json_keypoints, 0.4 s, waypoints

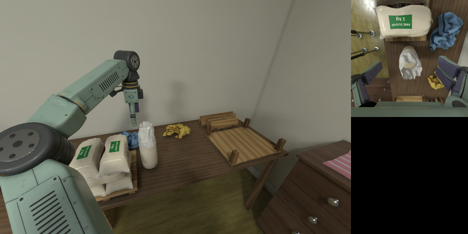R 773 -40 314, 1 5 -100, 99 -10 1, 120. Base. Camera 241 -34 596, 81 -32 -48, -37 -93 0
{"arm": {"points": [771.5, -45.6, 433.6, 703.6, -32.8, 313.1, 842.9, -46.8, 314.4]}, "base": [0.0, 0.0, 0.000]}

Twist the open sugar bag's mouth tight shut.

{"arm": {"points": [767.0, -80.8, 422.7, 697.2, -86.3, 302.7, 836.7, -75.2, 302.7]}, "base": [0.1, 0.2, 0.000]}
